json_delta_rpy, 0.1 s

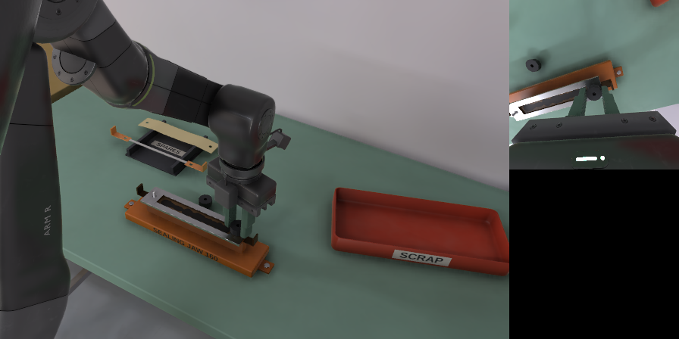R 230 -386 79, 0 0 -100, -94 -35 0, 27. Camera -251 -117 666, 66 -40 -64, -48 -88 6

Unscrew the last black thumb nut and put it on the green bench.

{"arm": {"grip": 0.38}}
